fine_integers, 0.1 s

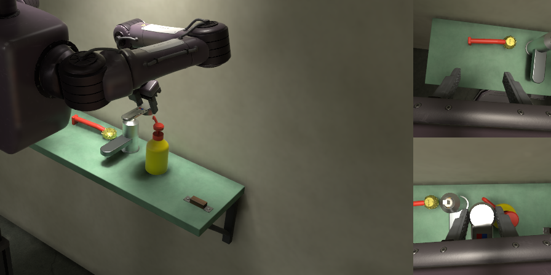R 493 -54 206, 43 3 -90, 7 -100 1, 43. L 396 235 233, 43 1 -90, 3 -100 1, 70. Base. Camera -604 -906 971, 74 42 -53, 55 -83 9
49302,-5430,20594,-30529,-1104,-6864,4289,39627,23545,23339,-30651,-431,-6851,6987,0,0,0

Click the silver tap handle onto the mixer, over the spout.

48934,-519,18390,-30459,-1107,-6827,3135,39814,23409,23296,-30628,-405,-6815,6987,-13,0,-1
